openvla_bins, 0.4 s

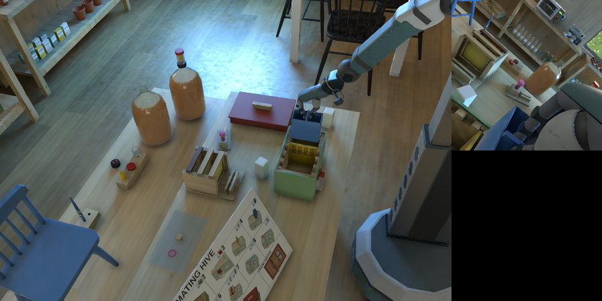R 296 -129 1455, 5 68 73, -93 -24 29, 1, tips 15 38 124, 21 53 125, 4 55 125. Base. Camera 2065, -8 -67 -74

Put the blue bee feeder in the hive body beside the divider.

130 134 135 128 128 130 0 128 128 128 128 128 128 128 128 128 128 128 128
